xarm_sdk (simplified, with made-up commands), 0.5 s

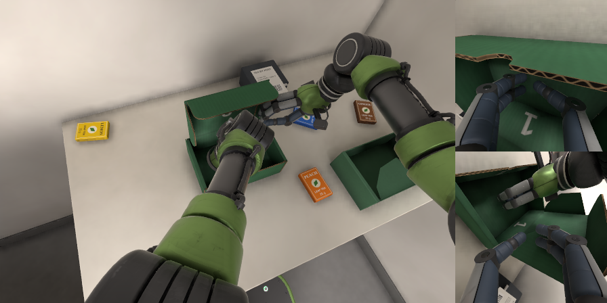R 551 -138 148, 12 82 -56, 8 55 83, 15, tips 0 -17 145, 12 16 147, -12 14 146. L 510 -58 22, 23 -36 -90, 0 93 -37, 10, tips 0 12 144, 12 -15 147, -12 -15 146. Base. Camera 245 84 636, 44 -19 -88, -28 -96 6
right.set_servo_cartesian([551.2, -137.9, 147.9, 124.0, 0.2, 171.8])
right.set_gripper_position(98)
right.move_thumb(0.0, -16.6, 145.4)
right.move_index(11.5, 15.9, 146.6)
right.move_middle(-11.5, 14.0, 145.9)
left.set_servo_cartesian([509.7, -58.1, 22.1, -157.9, 12.3, -175.0])
left.set_gripper_position(68)
left.move_thumb(0.0, 12.1, 143.5)
left.move_index(11.5, -15.0, 146.8)
left.move_middle(-11.5, -15.0, 146.5)
base.move(0.0, 0.0, 0.0)

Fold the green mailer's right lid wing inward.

right.set_servo_cartesian([583.0, -106.2, 146.9, 123.8, 0.1, 167.1])
right.set_gripper_position(110)
right.move_thumb(0.0, -16.7, 145.3)
right.move_index(11.5, 15.6, 146.7)
right.move_middle(-11.5, 17.6, 147.0)
left.set_servo_cartesian([506.1, -53.9, 7.9, -158.1, 11.8, -175.1])
left.set_gripper_position(302)
left.move_thumb(0.0, 46.6, 149.5)
left.move_index(11.5, -15.7, 146.8)
left.move_middle(-11.5, -15.1, 146.5)
base.move(0.0, 0.1, 0.0)
